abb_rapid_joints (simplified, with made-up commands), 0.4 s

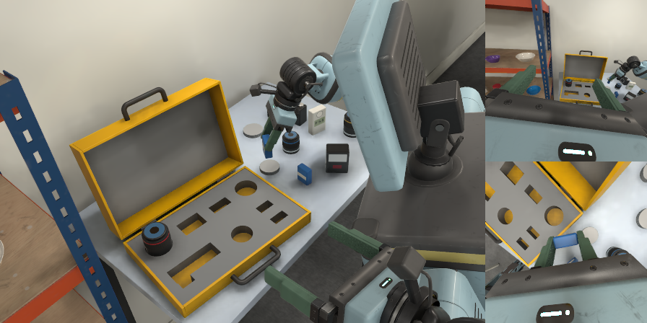R joints 76 61 -42 121 -100 93 21, 456 -283 165, 36 20 -91, 51 -86 1, 41. L joints 74 81 44 143 115 -90 -140, 178 300 488, 91 -40 -9, -41 -90 -17, 110. Torso joints 489. Base. Camera 77 661 961, 33 -69 -65, -92 -37 -8
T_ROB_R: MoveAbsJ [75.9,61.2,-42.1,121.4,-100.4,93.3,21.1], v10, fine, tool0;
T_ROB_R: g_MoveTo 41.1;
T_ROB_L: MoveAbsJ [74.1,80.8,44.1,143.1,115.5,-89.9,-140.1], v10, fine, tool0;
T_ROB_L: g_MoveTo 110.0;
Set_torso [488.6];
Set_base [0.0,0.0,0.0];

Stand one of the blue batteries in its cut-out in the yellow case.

T_ROB_R: MoveAbsJ [75.8,61.4,-42.1,121.3,-100.3,93.2,20.9], v100, fine, tool0;
T_ROB_R: g_MoveTo 1.4;
T_ROB_L: MoveAbsJ [74.1,81.3,43.9,143.2,115.6,-89.4,-140.0], v150, fine, tool0;
Set_base [4.4,47.0,-6.8];
